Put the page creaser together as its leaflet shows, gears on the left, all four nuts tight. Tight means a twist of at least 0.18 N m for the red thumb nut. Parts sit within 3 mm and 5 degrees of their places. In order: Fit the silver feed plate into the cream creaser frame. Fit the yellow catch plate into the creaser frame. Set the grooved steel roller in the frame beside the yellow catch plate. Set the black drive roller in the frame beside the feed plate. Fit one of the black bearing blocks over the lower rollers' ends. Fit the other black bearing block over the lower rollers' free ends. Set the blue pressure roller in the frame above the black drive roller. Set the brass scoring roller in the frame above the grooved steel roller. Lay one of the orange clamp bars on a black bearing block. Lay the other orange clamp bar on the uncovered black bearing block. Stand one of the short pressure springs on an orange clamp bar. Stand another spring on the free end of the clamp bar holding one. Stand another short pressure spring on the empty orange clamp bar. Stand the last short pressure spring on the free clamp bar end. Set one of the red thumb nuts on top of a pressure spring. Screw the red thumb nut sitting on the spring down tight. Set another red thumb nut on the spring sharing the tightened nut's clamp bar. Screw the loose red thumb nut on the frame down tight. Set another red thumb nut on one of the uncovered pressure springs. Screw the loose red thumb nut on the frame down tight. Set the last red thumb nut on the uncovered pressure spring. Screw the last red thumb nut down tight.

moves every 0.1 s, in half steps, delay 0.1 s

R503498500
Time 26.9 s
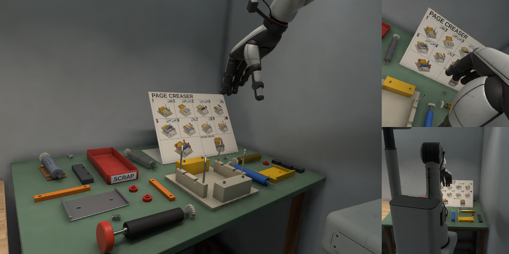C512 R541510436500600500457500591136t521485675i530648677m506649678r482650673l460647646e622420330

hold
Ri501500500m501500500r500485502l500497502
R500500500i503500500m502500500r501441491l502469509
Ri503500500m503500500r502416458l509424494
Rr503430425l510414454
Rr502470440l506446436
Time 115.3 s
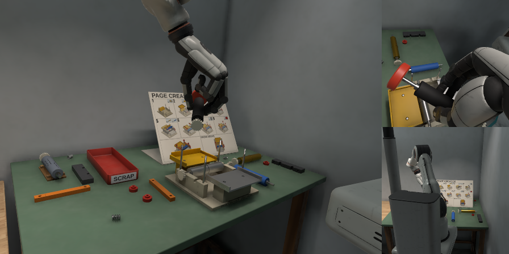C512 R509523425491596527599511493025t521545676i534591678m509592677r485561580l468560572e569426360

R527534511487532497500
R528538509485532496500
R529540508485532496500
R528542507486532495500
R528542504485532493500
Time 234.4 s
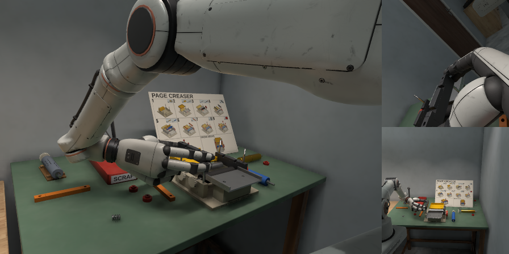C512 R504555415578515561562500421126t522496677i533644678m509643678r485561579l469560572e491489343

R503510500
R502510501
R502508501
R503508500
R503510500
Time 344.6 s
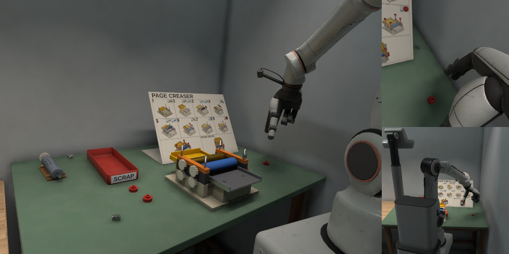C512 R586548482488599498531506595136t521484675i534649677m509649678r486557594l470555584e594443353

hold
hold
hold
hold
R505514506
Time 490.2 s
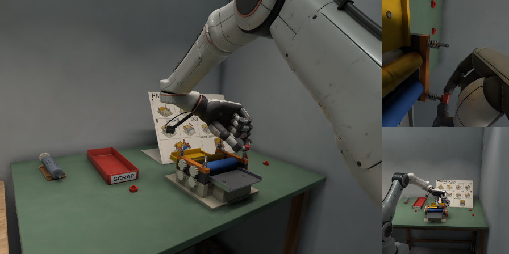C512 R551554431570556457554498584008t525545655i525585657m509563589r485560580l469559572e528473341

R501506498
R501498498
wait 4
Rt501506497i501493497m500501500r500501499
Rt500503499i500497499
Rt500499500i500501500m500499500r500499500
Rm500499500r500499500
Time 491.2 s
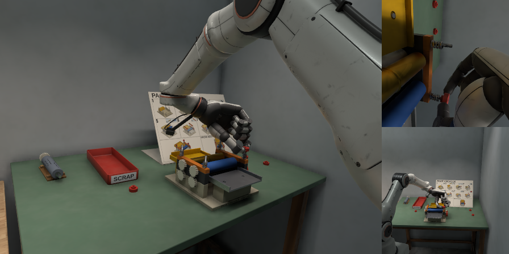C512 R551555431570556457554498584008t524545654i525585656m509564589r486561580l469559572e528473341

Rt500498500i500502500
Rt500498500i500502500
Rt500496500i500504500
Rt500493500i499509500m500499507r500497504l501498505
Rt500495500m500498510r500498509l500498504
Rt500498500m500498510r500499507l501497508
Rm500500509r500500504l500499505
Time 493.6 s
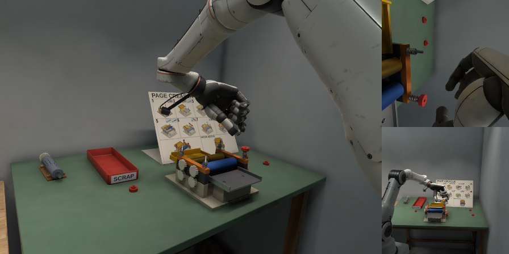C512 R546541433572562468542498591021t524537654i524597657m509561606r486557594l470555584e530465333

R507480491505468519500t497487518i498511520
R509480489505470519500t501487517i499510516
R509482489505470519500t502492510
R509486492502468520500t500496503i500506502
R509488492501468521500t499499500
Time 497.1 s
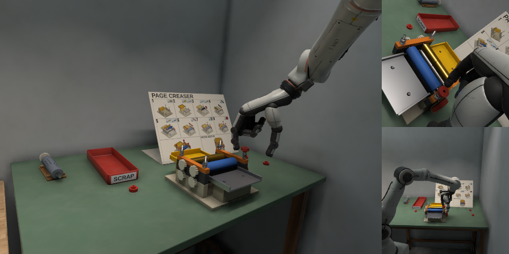C512 R557552430500600500409500542052t522516676i521617678m509561606r486557594l470555584e565456325

R542500492
R533500480i501494500
R529500467i501492500
R509498456i502492500
R486500456i502496500
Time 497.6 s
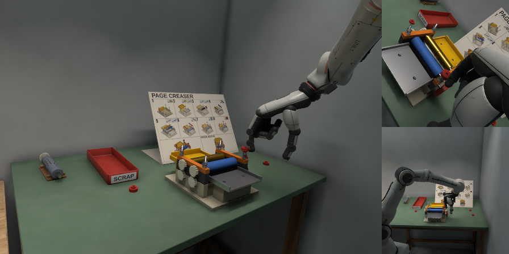C512 R567552426499600501410499543052t522515676i521616678m509561606r486557594l470555584e569456323

R468498473i501501500
R461498492i500503500
R462498506
R468500518i499507500
R482500529500500500500i498508500
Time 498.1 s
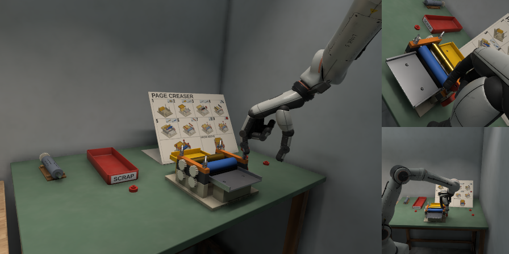C512 R559552422500600500409500542050t522515676i523611678m509561606r486557594l470555584e565453319

R497498536i497509500
R513498535i496506500
R525500527
R533498513i498497500
R537498498i499495500
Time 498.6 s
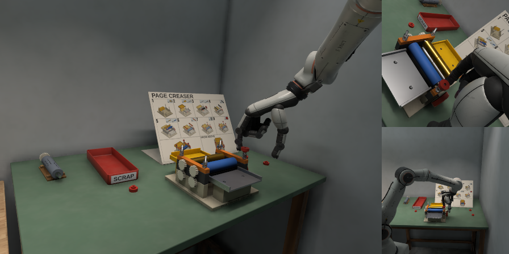C512 R560552430500600500409500541056t522515676i520624678m509561606r486557594l470555584e566456325

R535498481i501494500
R527500468i502493501
R509498459i503492501
R489500456i503495501
R469500471i502499500
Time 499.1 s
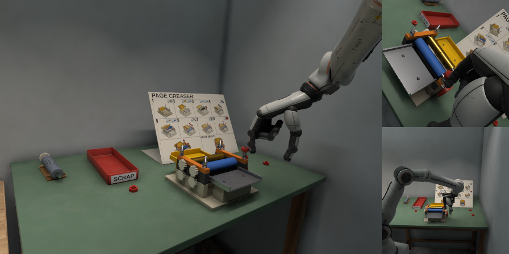C512 R566552423499600501409499542052t522515676i521615678m509561606r486557594l470555584e568455322

R459498491i501501500
R461498508i500502499
R470498519i499506500
R484498531i498508500
R499498534i497510500
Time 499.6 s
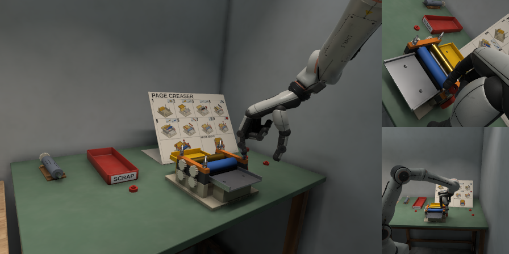C512 R557553423500600499409500541050t522515676i524611678m509561606r486557594l470555584e565453320

R515498537i496507499
R525498527
R534498511i498497500
R537498498i500495500
R535498481i501494500
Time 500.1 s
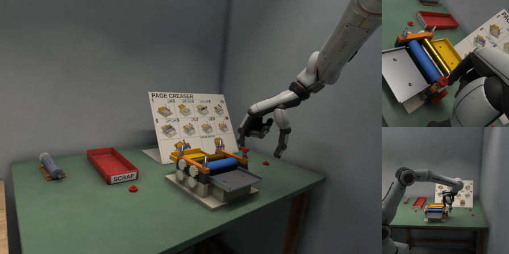C512 R562552430500600500409500541056t522515676i519624677m509561606r486557594l470555584e567457326

R527500468i502492500
R509500459i503492501
R488500457i503494501
R469498471i501499501
R460498489
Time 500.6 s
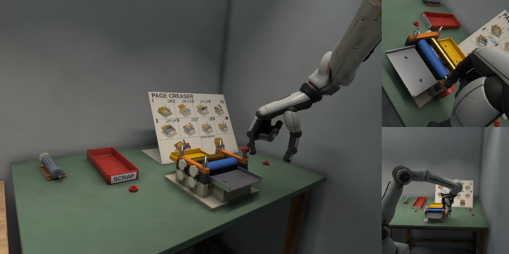C512 R564553422500600501409499542051t522515676i521614678m509561606r486557594l470555584e568454320

R462498506i500502500
R470498519i500507500
R482498529i499509499
R497498536i498510499
R515498537i496508499
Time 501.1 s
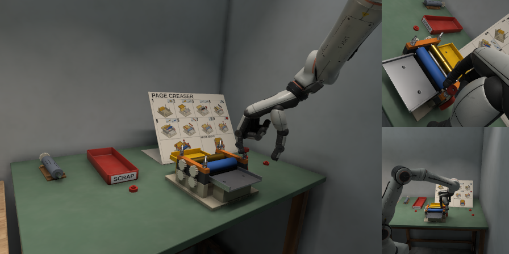C512 R556553425500600500409500541053t522515676i524617678m509561606r486557594l470555584e565454321

R526500528
R534500511i498498500
R535498497i499495501
R535498481i500494501
R529498469i501491501
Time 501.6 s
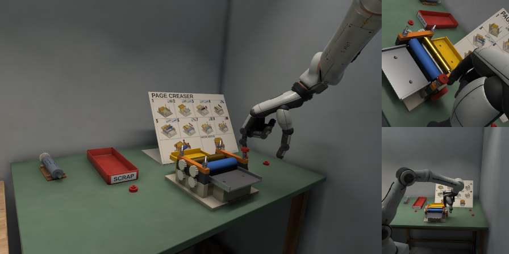C512 R564553429500600500409500542057t522515676i519625677m509561606r486557594l470555584e568457326

R509500459i503490501
R487500455i503493500
R469498471i502498500
R462498491i501501500
R463500509i500503500
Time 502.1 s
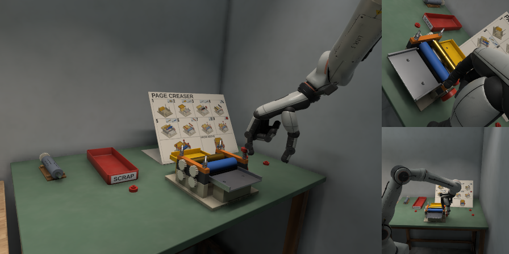C512 R562553421500600501409500542050t522515676i522612678m509561606r486557594l470555584e567453319

R470500519i499507500
R482498529i498509500
R497498536i498510500
R515498537i496508499
R528500527i497501499
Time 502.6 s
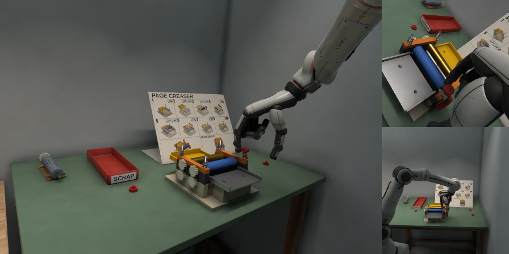C512 R557553427500600500409500541055t522516676i522621678m509561606r486557594l470555584e565455323

R534498511i498498500
R535498497i500495500
R535498481i501494500
R529500469i502492500
R509498459i503492501
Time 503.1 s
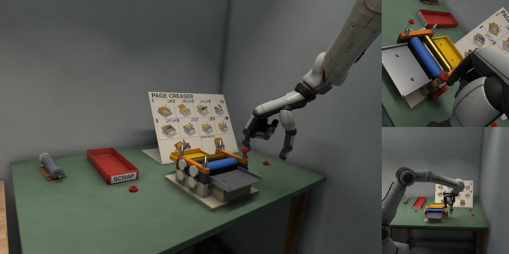C512 R566553428500600500409500542055t522515676i518622677m509561606r486557594l470555584e568457325

R487500455i503494501
R468500470i502498501
R461498492i501500500
R464498507i500502500
R470498519i499506500
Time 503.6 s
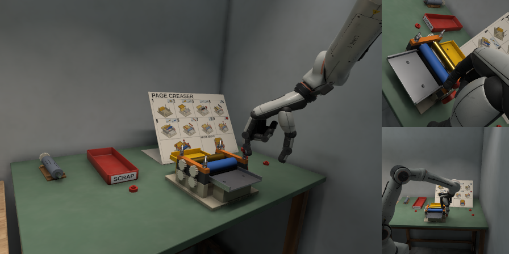C512 R560553421500600500409500542049t522515676i523610678m509561606r486557594l470555584e566453319

R474498533i498508500
R479498540i497510500
R483496535i496507499
R485494516i499501500
R489492504i501498500
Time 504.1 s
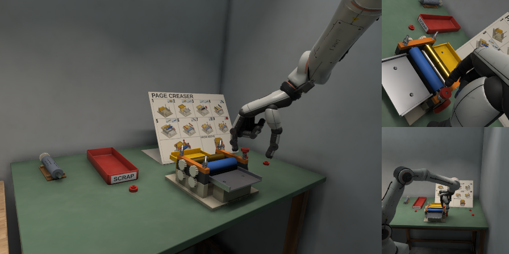C512 R554553429500600499409500541054t522516676i520620678m509561606r486557594l470555584e565456324

hold
Ri501498500
hold
R504500501
R524502511
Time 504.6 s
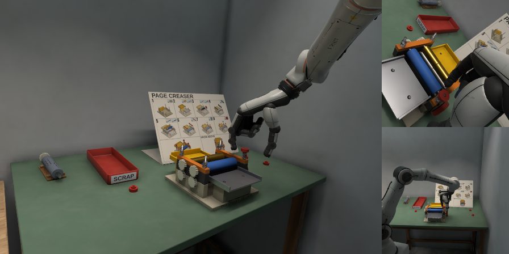C512 R553552429500600500409500542053t522515676i521618678m509561606r486557594l470555584e564456324

R547504521
R559502513
R556500493
R540498468
R524498453
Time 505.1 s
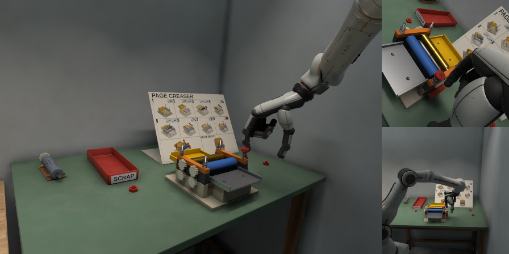C512 R566553431500600500409500542053t522515676i521618678m509561606r486557594l470555584e569458328

R501498450
R479498456
R465498473
R458498492
R461498508
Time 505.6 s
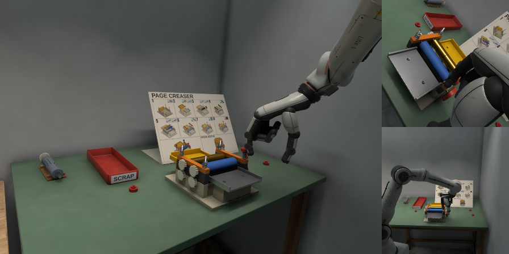C512 R564553421500600501409500542052t522515676i522616678m509561606r486557594l470555584e567453319

R467498520i499506500
R482498529i498507500
R497498536i497508500
R515498537i497505500
R526498528i497500500
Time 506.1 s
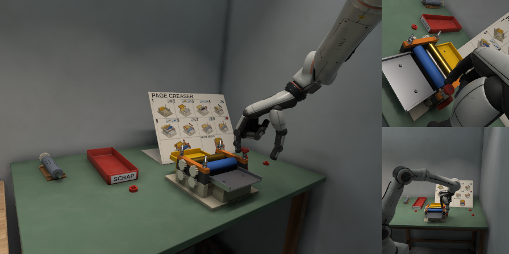C512 R557553426500600500409500541054t522515676i522621678m509561606r486557594l470555584e565455323

R534498511i498497500
R538498497i499495500
R535500481i501494500
R527500468i502492500
R509500459i503492500
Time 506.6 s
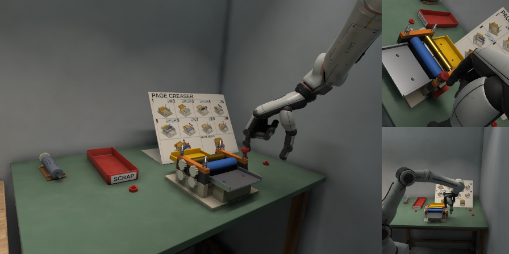C512 R566553428500600500409500542055t522515676i518621678m509561606r486557594l470555584e568457325

R488500457i504495500
R470498474i502500500
R462498491i500502500
R462498506i499503500
R467498520
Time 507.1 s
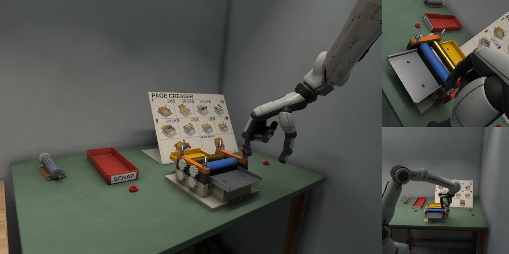C512 R560553421500600500409500542050t522515676i522612678m509561606r486557594l470555584e566453319

R474498533i498508500
R481498541t500503500i498500495
R487504533t500507497i498494493
R488508516t500511489i500500501
R487508507t501512481i500505505
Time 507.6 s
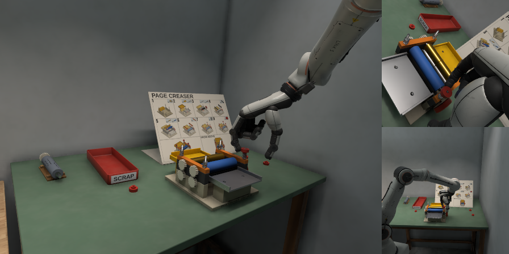C512 R554554429500600499409500541044t522521675i521611672m509561606r486557594l470555584e565456324

R486506505t500506486
R489506504t500503491
R492504504t501507495
R492504504t502510496i501495500m500500499
R492504501t502516495i502483499m500500496r500500497l500501497
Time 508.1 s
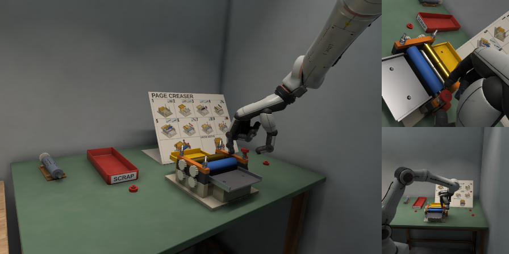C512 R551556431500600500409500542033t523534656i521617678m509561606r486557594l470555584e564457326

R493504499t500497499i500496497m499500500r500500501l500500501
R494502501i499496487m500500501r500500501l500500501
Ri501496479
Rt500498501i502492483
Ri502492492
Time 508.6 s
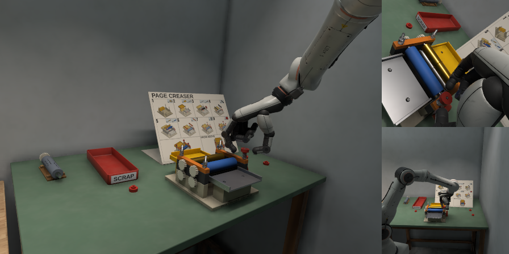C512 R550557431500600500409500542026t524534654i523601660m509561605r486557594l470556585e564457327

Ri501497499
Ri500497500
Rt500501500i500499500
Rt500505500i500497500
R500498497500506500500t500505499i501496499m500500499r500500499l500500499
R500498497500512500500t500502500i500498500m500500501r499500500l501500500
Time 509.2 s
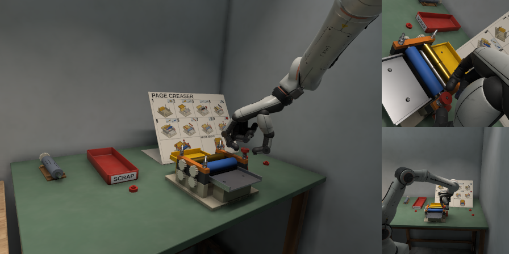C512 R550557431500600500409500542021t524536655i524596657m509562605r486557594l470556585e564457327

R500500497500516500500t500501499i500498499m499500500r500500499
R500500497501516498500t501506498i501493498m500500497r500500497l500500497
R500498497501516498500t500499500i500499500m500501500r500500501l500500501
R500498497500514500500t500500501i500502501r500500501l500500501
hold
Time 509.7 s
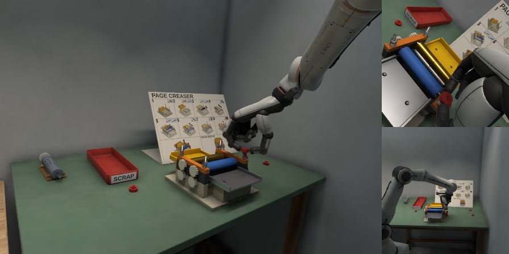C512 R550558431500600500416500554012t524542653i525589655m509561603r486557592l470556583e562455323

Rm500500501
hold
Rt500505500i500495500
hold
Ri500495500
Rt500502500i500495500
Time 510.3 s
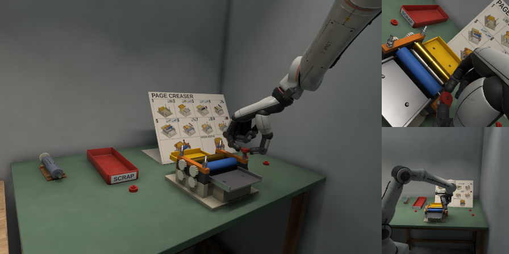C512 R550558431500600500418500557011t524544655i525590657m509562605r486557594l470556585e562454323

Rt500497500i501495500
Rt501504498i501494497m500500498r500500498l500500499
Rt502512494i503488493m500499495r500500496l501500496
Rt502518492i503482490r500500496
Ri503483491m500500495r500500496l501501496
Rt502518493i503482491m500500495r500500496l501501496
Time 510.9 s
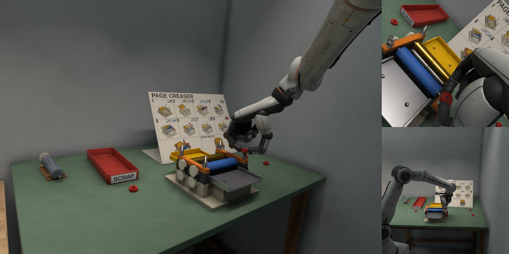C512 R549558431500600500417500557006t525546653i525586656m509561601r486557590l470556581e562455323

Rr500501496
Rm500500496r500501496l500501497
Rm500500496r500501496l500501497
R501498498500510500500
R502498497500524500500m500501496r499501496l500501497
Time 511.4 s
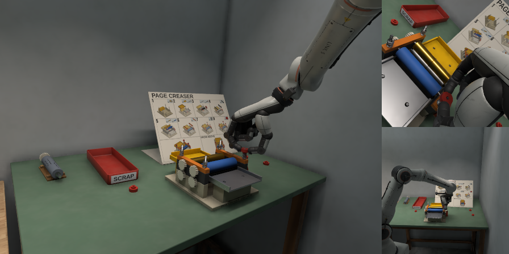C512 R550558431500600500417500557006t524547654i525586656m509561594r486558584l470557576e562455323

R501498496503532500500
R500498497503536500500
R501498496500536500500m500502498r500502499l500501499
R501498496500536500500
R501498496501536498500
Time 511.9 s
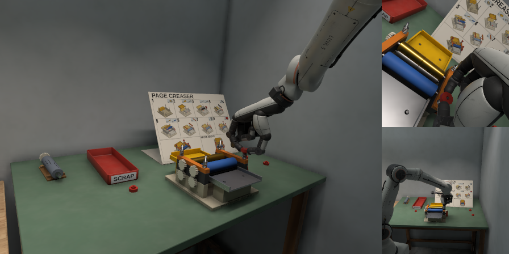C512 R550558431500600500437500578006t525547654i525586656m509563590r486559580l469559573e560451316

R501498496501536498500r499502499
R501498496501536498500
R501498496501536498500
R501500496501536498500
R501500496501536498500
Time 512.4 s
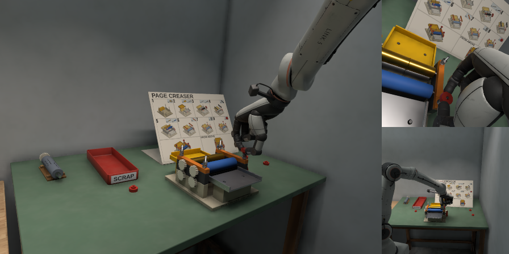C512 R550558431500600500468500595007t525547654i525586656m509564589r485561579l469560572e557448309

R501500496498536499500
R502500497498536499500
R502500497500538497500
R501500496501536498500
R502500497501536498500
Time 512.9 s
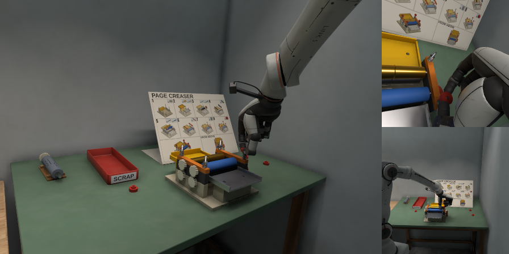C512 R550558431499600500502500600007t525547654i525586656m509564589r485561579l469560572e555447305

R504500495500538497500
R502500497500536497500
R502500497498536499500
R502500497500536500500
R502500497500538500500
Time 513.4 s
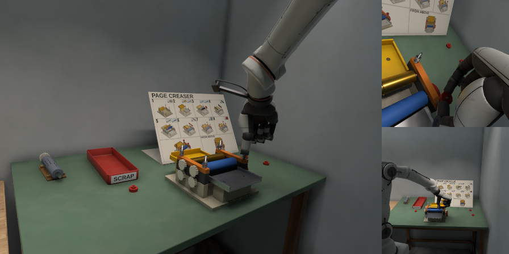C512 R549558431500600500536500593007t525547654i525586656m509564589r485561579l469560572e552447306

R502498497498538499500
R502500497498536499500
R502500497500536500500
R502498497500536500500
R502498497498536499500
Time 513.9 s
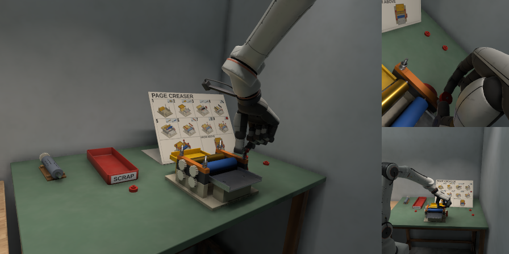C512 R549558431500600501566500575007t525546654i525585656m509564589r485561579l469560572e549449310

R502500497498536499500
R502500497500536500500
R502500497499536502500
R502498497497536500500
R502500497497536500500
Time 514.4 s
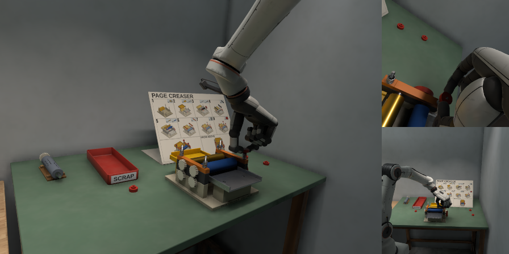C512 R549558431500600501588499548007t525546654i525585656m509564589r485561579l469560572e545452317

R501500496499536502500
R501498496499536502500
R501500496499536502500
R501500496499536502500
R501500496499538502500
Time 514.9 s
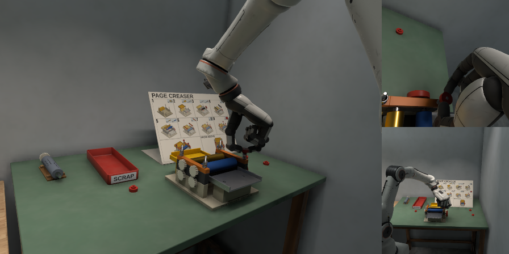C512 R549558431500600501599500516007t524546654i525585656m509564589r485561579l469560572e542457326

R501500496499538502500
R501500496499538502500t503519491i503483492
R501500496499538502500
R501500496499536502500
R499500494499536502500
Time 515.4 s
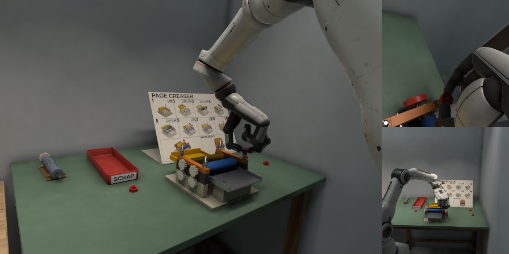C512 R549558431501600501598500481008t522545654i525585656m509564589r485561579l469560572e540464335

R498500496499532502500
R498500496499524502500
R498500493499516502500
R496500495500512503500
R496500495500512503500
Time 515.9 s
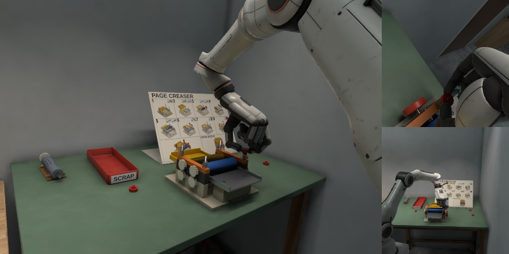C512 R550558431501600501590499457008t520545654i525584656m509564589r485561579l469560572e539470342

R500498497500498500500
Rt508520491
hold
hold
hold
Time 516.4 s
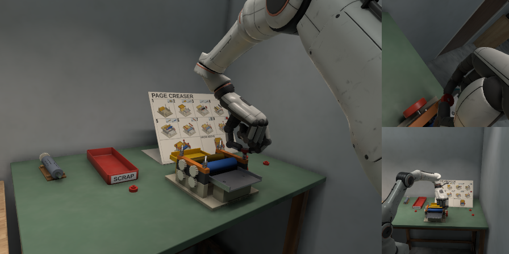C512 R550558432502600501590499456007t524546653i526584655m509564589r485561579l469560572e539471342

R498498496502516501500
R498498496502528501500
R496498495499522502500
hold
hold
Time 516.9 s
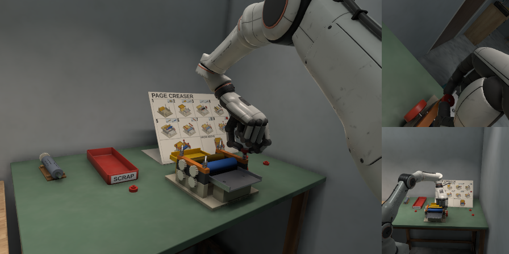C512 R550558432502600500583498444006t524546653i526583655m509564589r485561579l469560572e540474346

hold
R495498494500516503500
R494498495500530503500
R494498495502522501500
hold
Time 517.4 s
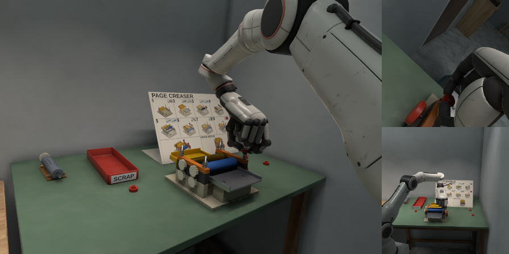C512 R550558432502600500577499436006t523546653i526583655m509564589r485561579l469560572e540477348

hold
R494498495500516503500
R494498495500530503500
R494498495500522503500i503485493
hold
